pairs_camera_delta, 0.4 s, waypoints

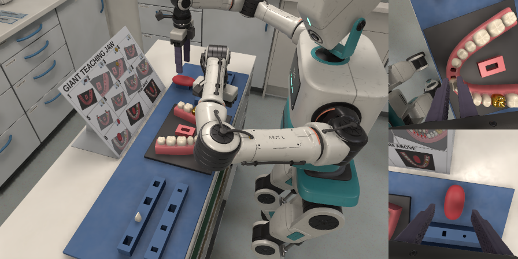R -45 -264 1222, 0 71 71, 32 -67 67, 76. L 61 -14 1002, 0 71 70, -88 -34 34, 16. Base. Camera 799, 0 -71 -70

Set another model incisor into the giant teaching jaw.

R: position x=+0 y=+0 z=+0 rotation rx=-0.3 ry=-0.1 rz=+0.2 | L: position x=+0 y=+21 z=+21 rotation rx=+0.1 ry=+0.0 rz=+0.0 grip=-16 | base forward=+0 left=+0 turn_left=+0.0
